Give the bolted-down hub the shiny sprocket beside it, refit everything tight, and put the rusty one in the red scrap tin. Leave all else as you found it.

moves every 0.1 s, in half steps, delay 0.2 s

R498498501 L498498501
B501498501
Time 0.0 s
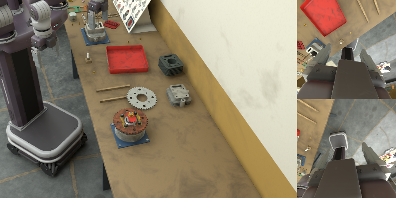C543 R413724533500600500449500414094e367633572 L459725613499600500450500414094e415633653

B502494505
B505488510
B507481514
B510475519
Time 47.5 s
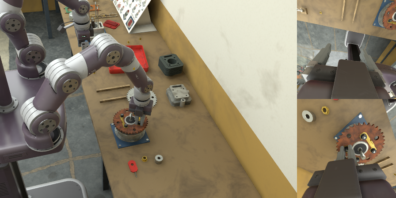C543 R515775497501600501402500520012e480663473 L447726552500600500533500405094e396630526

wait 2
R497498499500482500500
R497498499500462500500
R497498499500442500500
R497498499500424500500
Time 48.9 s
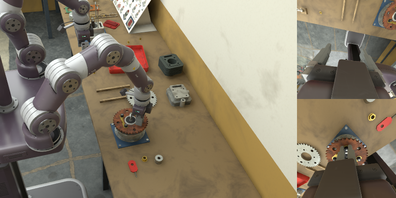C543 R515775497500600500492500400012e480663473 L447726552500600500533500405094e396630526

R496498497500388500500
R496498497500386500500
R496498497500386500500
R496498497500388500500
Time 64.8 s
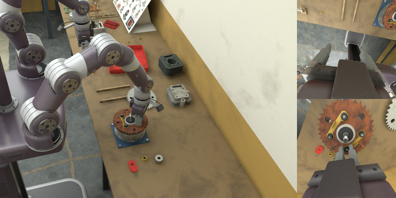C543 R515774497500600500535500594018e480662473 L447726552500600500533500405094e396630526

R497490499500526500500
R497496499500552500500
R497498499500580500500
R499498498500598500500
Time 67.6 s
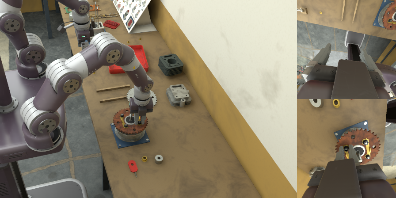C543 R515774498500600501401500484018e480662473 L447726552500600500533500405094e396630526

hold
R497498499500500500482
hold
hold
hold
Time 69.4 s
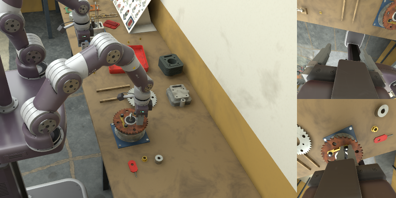C543 R515774497500600501540500409012e480662473 L447726552500600500532500405094e396630526

R497494499500392500500
R497494499500390500500
R497494499500390500500
R497494499500392500500
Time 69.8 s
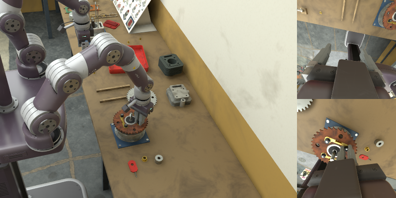C543 R515774497500600500595500468012e480662473 L447726552500600500533500405094e396630526

R497494499501390502500
R497494499501390502500
R497494499502392499500
R497492499502396499500
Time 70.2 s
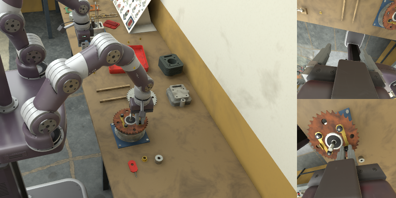C543 R515774497499600500592501540012e480662473 L447726552500600500533500405094e396630526

R496492497502416499500
R497494499502440499500
R497498499500468500500
hold
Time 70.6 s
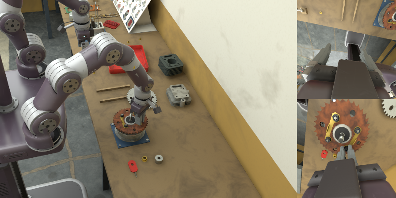C543 R515773497500600501545499589012e480661473 L447726552500600500533500405094e396630526

hold
R497500499500500500500
R496496497
R496480497
R502466495500506500500
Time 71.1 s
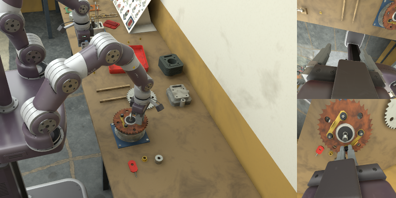C543 R515773497500600500537500593012e479661473 L447726552500600500533500405094e396630526

R524466477500538500500
R550474457500576500500
R569488445498600501500
R575500440498610501500
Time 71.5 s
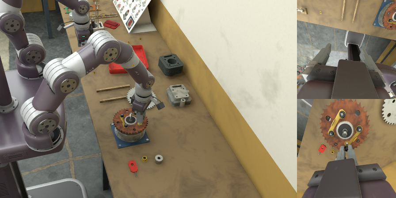C543 R519767494500600501555499584012e480658468 L447726552500600500532500405094e396630526

R566516444500614500500
R553532455499614498500
R534554469497614499500
R519574484497616499500
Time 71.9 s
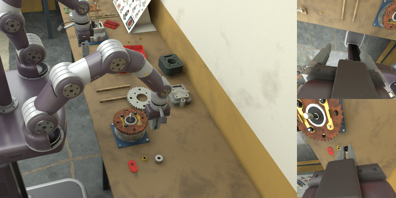C543 R535770481499600501600501505012e489665462 L447726552500600500533500405094e396630526

R508588494499614498500
R501592497499608498500
R497576499499584498500
R498552501501554497500
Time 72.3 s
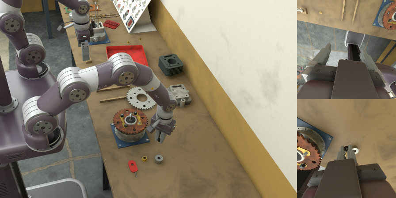C543 R538789479499600500568501427012e496679463 L447726552500600500533500405094e396630526

R496534502502526499500
R496524500
R497512499
R497502499500500500510
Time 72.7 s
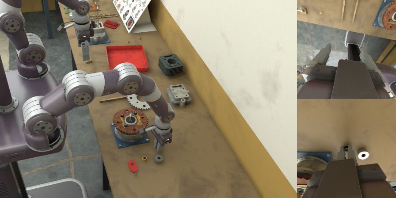C543 R538797479499600501548501412012e498685464 L447726552500600500532500405094e396630526

hold
hold
hold
hold
hold
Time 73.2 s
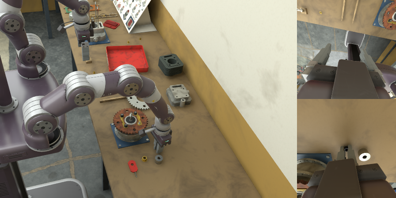C543 R538798479499600501548501412012e498686464 L447726552500600500533500405094e396630526

hold
R500498500
hold
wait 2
R497468499
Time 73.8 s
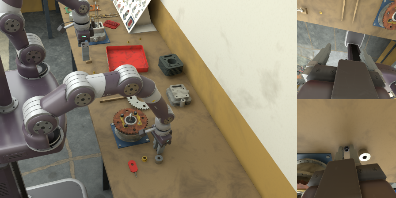C543 R538798479499600501548501412022e498686464 L447726552500600500533500405094e396630526

R497432499
R497402499
R497382499
R496372500500506500500
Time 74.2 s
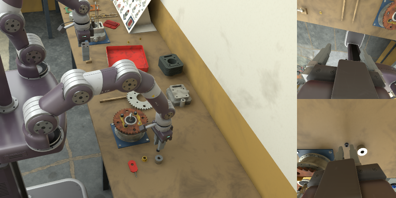C543 R538785479500600501548501412022e495676462 L447726552500600500533500405094e396630526

R488378506500518500496
R463414523498556501500
R435456540498596501500
R424482550499614503500
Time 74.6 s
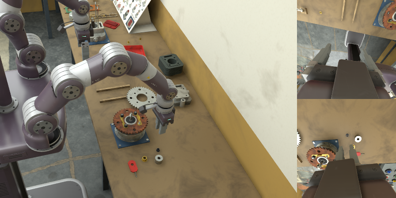C543 R534762481501600501529501404018e485659461 L447726552500600500533500405094e396630526

R421494551499616503500
R423496551501618502500
R422498549501618502500
R422498549500618500500
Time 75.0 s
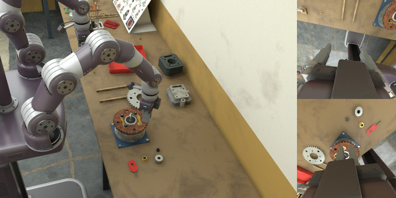C543 R516759494501600500436501423018e476653466 L447726552500600500533500405094e396630526

R422498549500616500500
R425502547501610502500
R436508542501598502500
R455526527501566502500
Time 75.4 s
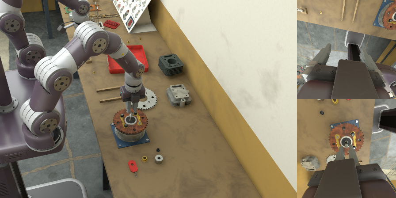C543 R501760503501600500401500487018e467651472 L447726552500600500533500405094e396630526

R475542513503534501500
R491546505
R498542501500502500500
R499524498500500500500
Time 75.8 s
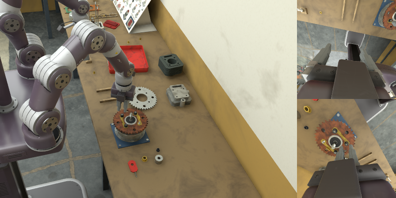C543 R495769507500600500402500520018e467654477 L447726552500600500532500405094e396630526

hold
R498498496
hold
hold
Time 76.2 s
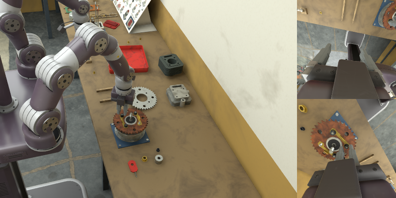C543 R495771507500600500402500520018e468657478 L447726552500600500533500405094e396630526

hold
R499508498
R499516498e511508512 Le500500500
R499518498
R497514499
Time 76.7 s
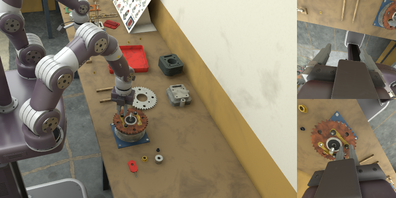C543 R495772507500600500402500520018e469657479 L447726552500600500533500405094e396630526

R497508499
hold
R499498498
R499498498500500500482
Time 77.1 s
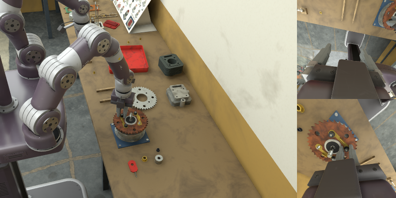C543 R495775507500600500402500520018e470659481 L447726552500600500533500405094e396630526

hold
R499498498
hold
hold
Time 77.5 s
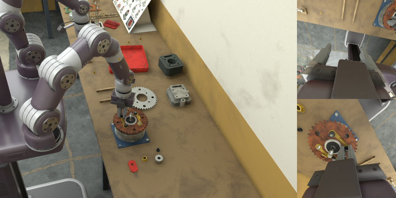C543 R495775507500600500402500520012e470659480 L447726552500600500533500405094e396630526

hold
R497498499500482500500
R497498499500462500500
R497498499500440500500
R497498499502418499500
R497498499502400499500
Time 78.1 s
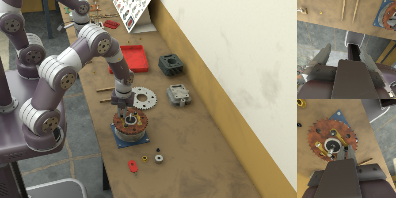C543 R495775507500600500400500493012e470659481 L447726552500600500533500405094e396630526

R497498499500390500500
R497498499500386500500
R496498497500384500500
R496498497500384500500
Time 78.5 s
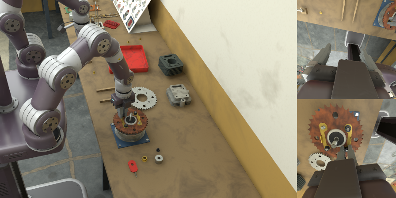C543 R496775507500600501428501430012e470659480 L447726552500600500532500405094e396630526

R496498497500384500500
R496498497500384500500
R495498496498382501500
R495498496498382501500
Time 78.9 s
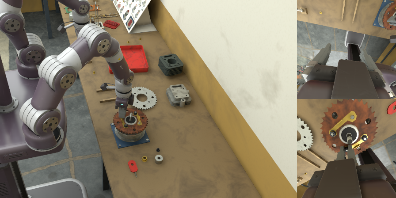C543 R496775507501600501519501402012e470659480 L447726552500600500533500405094e396630526

R495498496498384501500
R495498496500384500500
R495498496500384500500
R497498495498384501500
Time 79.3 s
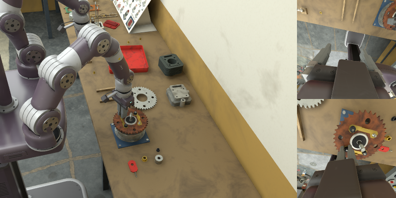C543 R496775508500600501583500444012e470659480 L447726552500600500533500405094e396630526

R497498495498384501500
R497498495500384500500
R497498495500384500500
R499498494500382500500
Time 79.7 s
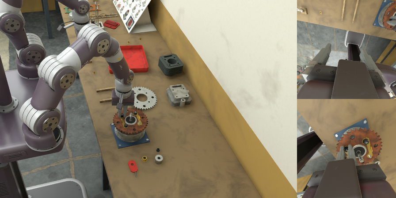C543 R495775508500600501596500529012e470659480 L447726552500600500533500405094e396630526

R499498494500382500500
R500498496500384500500
R500498496500388500500
R500498496500408500500
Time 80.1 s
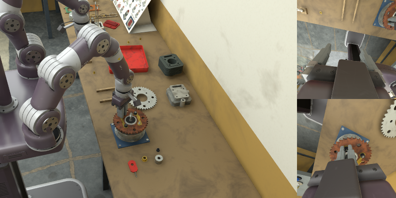C543 R495775508500600500538500592012e469659480 L447726552500600500533500405094e396630526

R500498496502432499510
R500498496502464499506
hold
hold
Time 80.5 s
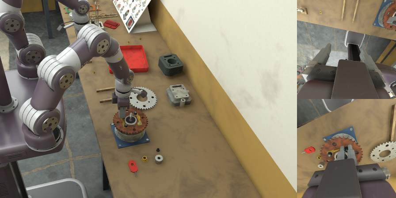C543 R495775507500600501476499597020e469659480 L447726552500600500532500405094e396630526

R500498500500500500500
R500492500
R499486498500506500500
R499488498499530498500
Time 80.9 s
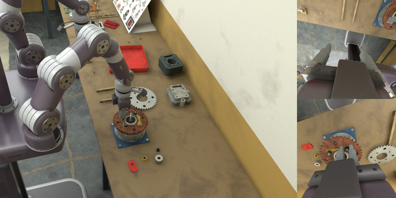C543 R495774507500600501475499597018e469658480 L447726552500600500532500405094e396630526

R497494499500558500500
R497498499500584500500
R499500498500602500500
R499500498500610500500
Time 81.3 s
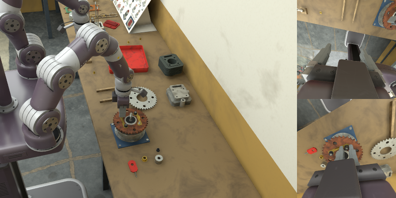C543 R495773507500600501507499600018e469657479 L447726552500600500533500405094e396630526

R499498498500612500500
R499498498500614500500
R499498498500614500500
R499498498498612501500
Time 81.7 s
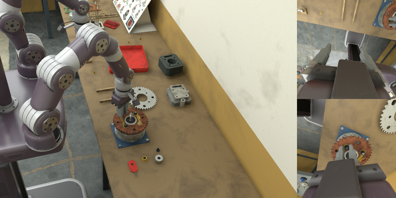C543 R495773507500600501585499553018e469658479 L447726552500600500533500405094e396630526

R497498499500612500500
R497500499500612500500
R498500496500614500500
R499498498500614500500
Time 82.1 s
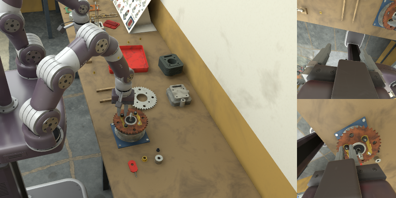C543 R495773507500600500598500481018e469658479 L447726552500600500533500405094e396630526

R499498498500612500500
R499498498500612500500
R499498498500612500500
R499498498500612500500
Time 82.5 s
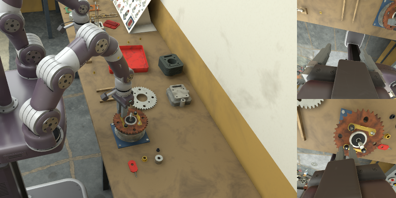C543 R495773507500600500550500413018e469658479 L447726552500600500533500405094e396630526

R499500498500612500500
R497500499500614500500
R497498499502614499500
R499498498502612499500
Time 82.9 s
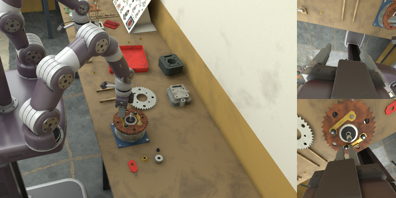C543 R495773507500600500457500410018e469658479 L447726552500600500533500405094e396630526

R499498498500612500500
R499498498500612500500
R499498498500608500500
R499498498500592500500
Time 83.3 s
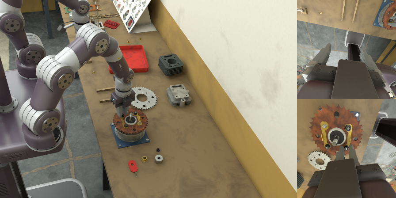C543 R495773507500600501407500464018e469658479 L447726552500600500533500405094e396630526

R499500498500570500500
R499506498500540500500
R499512498
hold
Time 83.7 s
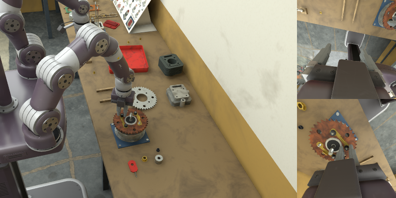C543 R495774507500600501404500527018e469658479 L447726552500600500533500405094e396630526

hold
hold
R497498499500500500482
hold
